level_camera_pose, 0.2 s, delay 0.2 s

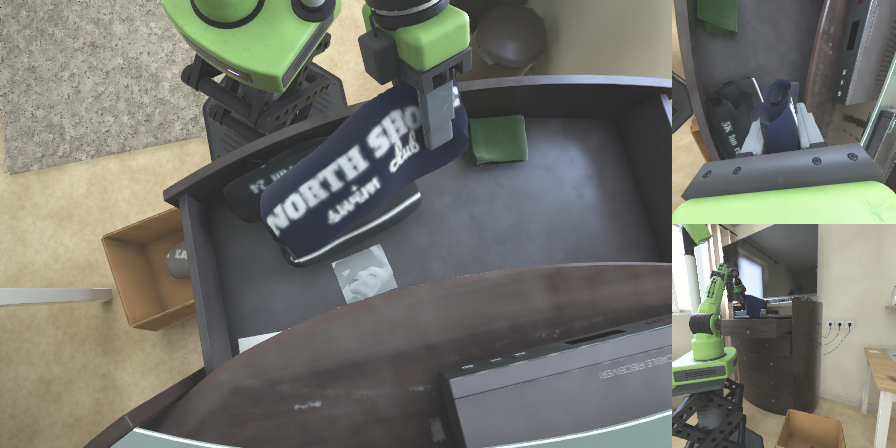R 97 405 173, 28 84 -46, 42 -54 -73, 35. Camera 1637, 1 99 16, 100 -1 0
R524601293528584454542446427035

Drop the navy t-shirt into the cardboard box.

R493601289516586451543449425026
